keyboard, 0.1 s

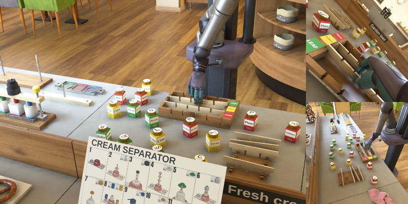R 175 835 1515, -7 100 -6, -24 -8 -97, 0, tips 16 40 124, 23 57 125, 5 53 125, -10 43 56, -22 42 51. Base. Camera 881, -2 48 88, 100 5 0

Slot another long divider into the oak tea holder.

> f3
